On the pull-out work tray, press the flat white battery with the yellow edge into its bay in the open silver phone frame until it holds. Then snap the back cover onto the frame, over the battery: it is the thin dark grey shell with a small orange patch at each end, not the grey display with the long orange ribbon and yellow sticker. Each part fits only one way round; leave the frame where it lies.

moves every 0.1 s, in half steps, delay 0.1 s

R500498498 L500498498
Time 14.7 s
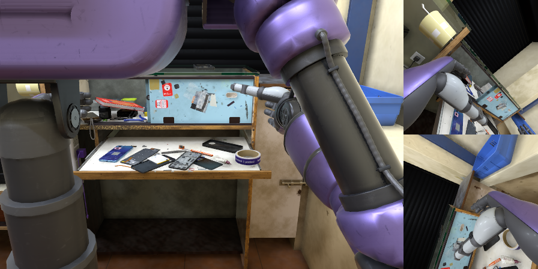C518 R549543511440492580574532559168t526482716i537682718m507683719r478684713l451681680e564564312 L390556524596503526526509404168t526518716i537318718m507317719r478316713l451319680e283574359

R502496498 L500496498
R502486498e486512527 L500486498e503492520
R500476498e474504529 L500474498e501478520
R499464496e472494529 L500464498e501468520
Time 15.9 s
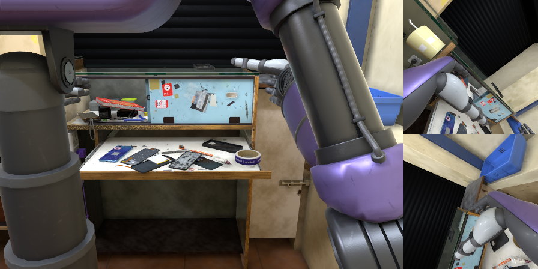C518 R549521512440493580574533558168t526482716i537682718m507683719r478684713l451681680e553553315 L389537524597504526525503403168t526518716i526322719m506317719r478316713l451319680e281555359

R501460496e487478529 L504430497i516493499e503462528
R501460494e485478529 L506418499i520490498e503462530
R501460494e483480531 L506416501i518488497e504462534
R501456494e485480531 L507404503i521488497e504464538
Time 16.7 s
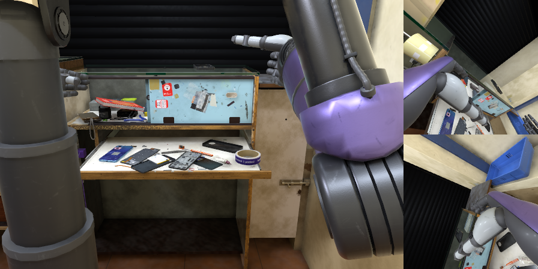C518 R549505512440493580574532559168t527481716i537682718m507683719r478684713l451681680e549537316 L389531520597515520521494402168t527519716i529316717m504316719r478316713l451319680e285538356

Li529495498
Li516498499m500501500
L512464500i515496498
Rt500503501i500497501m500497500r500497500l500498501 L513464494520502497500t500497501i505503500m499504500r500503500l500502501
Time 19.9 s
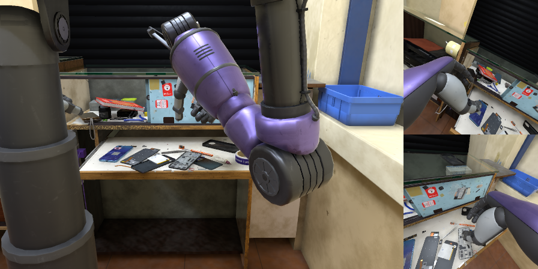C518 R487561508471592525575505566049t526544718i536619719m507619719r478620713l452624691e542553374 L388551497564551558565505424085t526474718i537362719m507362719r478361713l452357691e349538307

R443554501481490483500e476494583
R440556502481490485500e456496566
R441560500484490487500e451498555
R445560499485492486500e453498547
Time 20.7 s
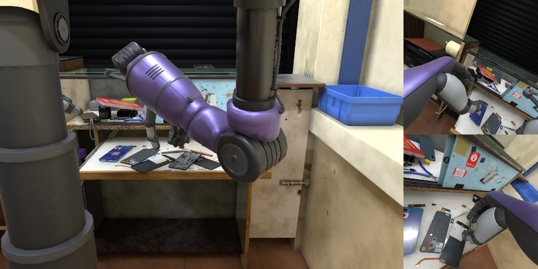C518 R466588507496600502569501572049t526544718i536619719m507619719r478620713l452624691e528552395 L388551497564551557565505424085t526474718i537362719m507362719r478361713l452357691e349539307

R483528497498498502500
R489520496
R493512497
hold
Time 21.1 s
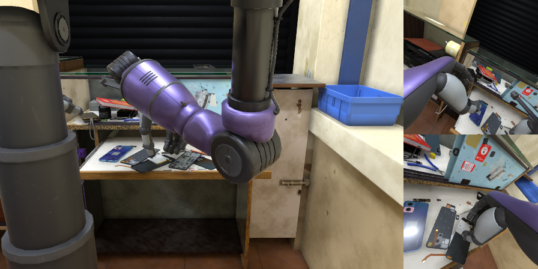C518 R462594506496600501569503573049t526544718i536619719m507619719r478620713l452624691e524553395 L388551497564551557564505424085t526474718i537362719m507362719r478361713l452357691e349539307

hold
hold
hold
hold
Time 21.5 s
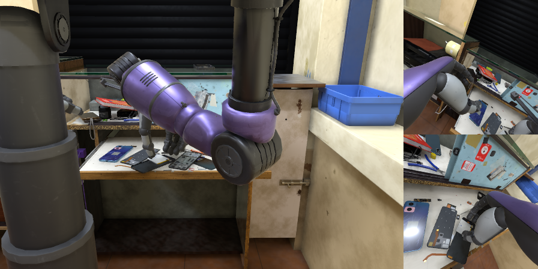C518 R462594506495600501568503573049t526544718i536619719m507619719r478620713l452624691e525553394 L388551497564551557564505424085t526474718i537362719m507362719r478361713l452357691e349539307

hold
R499496496 L501498496
hold
hold
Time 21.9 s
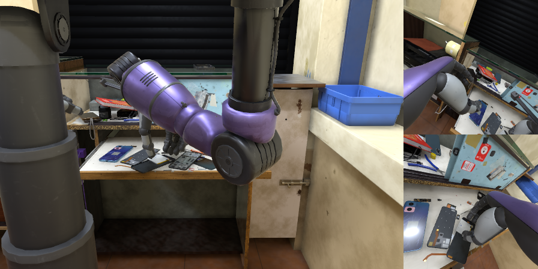C518 R462594506495600501568503573049t526544718i536619719m507619719r478620713l452624691e525553394 L388551497564551557564505424085t526474718i537362719m507362719r478361713l452357691e349538307

hold
hold
R498500500
R496504501
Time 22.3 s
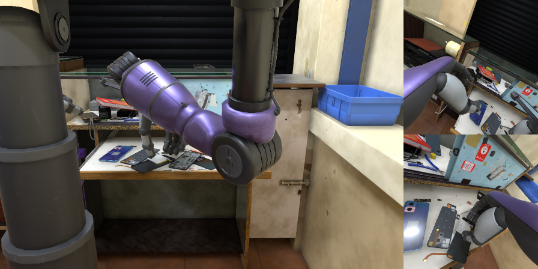C518 R462594506495600501568503573049t526544718i536619719m507619719r478620713l452624691e525553394 L388551497564551557564505424085t526474718i537362719m507362719r478361713l452357691e349538307

R494506501502500498500
R496504501
R496504499
R498506498
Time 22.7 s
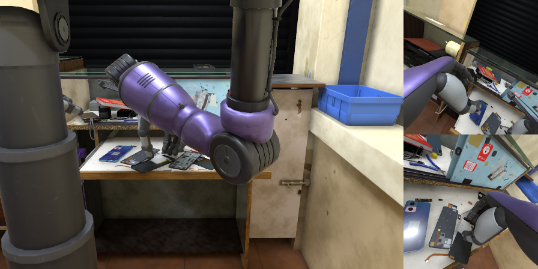C518 R461595507496600502569501573049t526544718i536619719m507619719r478620713l452624691e524553394 L388551497564551557564505424085t526474718i537362719m507362719r478361713l452357691e349538307

R498508498
R498506500
R500506498
R500504498
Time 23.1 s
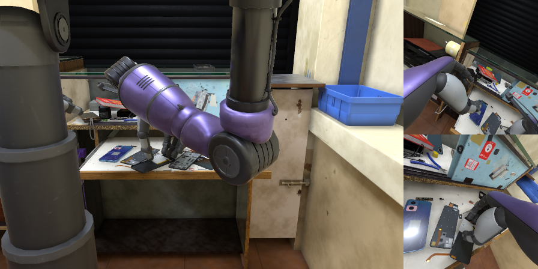C518 R460597507496600502569502573049t526544718i536619719m507619719r478620713l452624691e523553394 L388551497564551557564505424085t526474718i537362719m507362719r478361713l452357691e349538307

R500504498e501496518
R500504498
R502504500
R502504498
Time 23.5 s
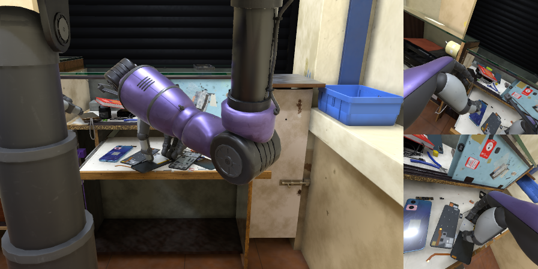C518 R460598507496600502568502573049t526544718i536619719m507619719r478620713l452624691e524553394 L388551497564551557564505424085t526474718i537362719m507362719r478361713l452357691e349538307

R502506498
R500498498 L500498498
Rm500501501
hold
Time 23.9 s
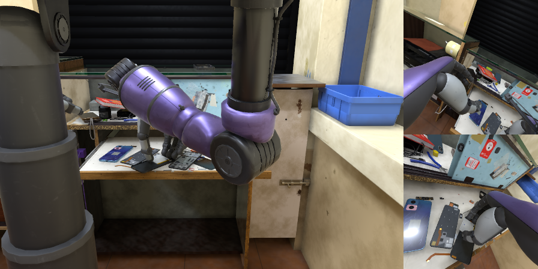C518 R460598507496600502568502573049t526544718i536619719m507619719r478620713l452624691e524553394 L388551497564551557564505424085t526474718i537362719m507362719r478361713l452357691e349538307

hold
hold
hold
hold
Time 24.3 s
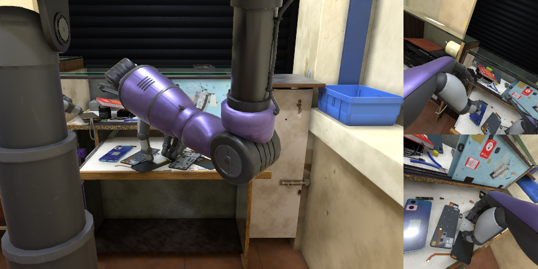C518 R460598507496600502569502573049t526544718i536619719m507619719r478620713l452624691e524553394 L388551497564551557564505424085t526474718i537362719m507362719r478361713l452357691e349538307

R502498498
R502496498
hold
hold
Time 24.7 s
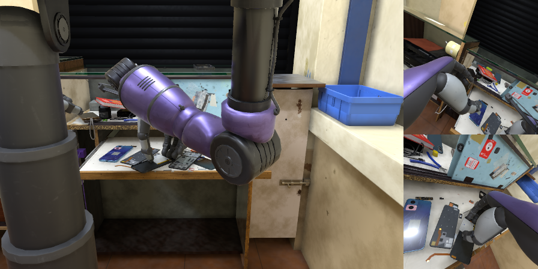C518 R461598507496600502569502573049t526544718i536619719m507620720r478620713l452624691e524553394 L388551497564551557564505424085t526474718i537362719m507362719r478361713l452357691e349538307

hold
Rt500509500i500491500m500491500r500492500l500492500
Rt500513500i500488500m500487500r500488500l500488500
Rt500503500i500497500m500498500r500494500l500494500
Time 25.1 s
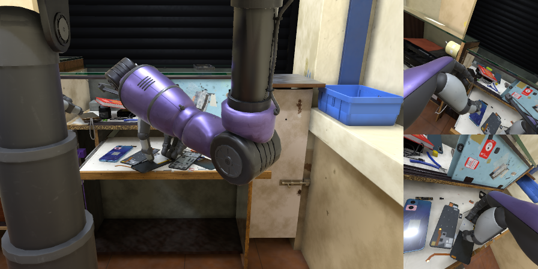C518 R461597507496600502569502573037t526550718i536613720m507613720r478613713l452617691e524553394 L388551497564551557564505424085t526474718i537362719m507362719r478361713l452357691e349538307

Rt501507498i500496499m500498499r500494500l500494500
Rt500507498m500498498
Rt501509498i500495499m500495499r500495500l500495500
Rt501510498i500495499
